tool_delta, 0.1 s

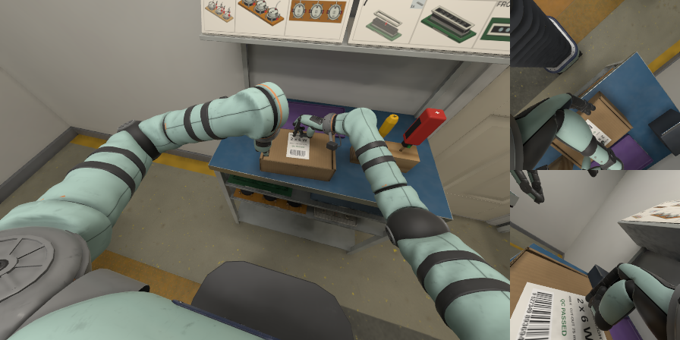R 124 468 460, -41 90 16, -66 -41 63, 0, tips 17 37 68, 15 39 104, 5 37 63. L 12 352 362, 15 41 90, 3 -91 41, 81, tips 13 10 103, 18 -87 105, 3 -89 106. Base. Camera 564, -4 83 55, 100 4 0

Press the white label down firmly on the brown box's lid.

R492506513500499500500t500500500i500501500m500500501 L500500500t500500500i500498499m500500500 B500500500
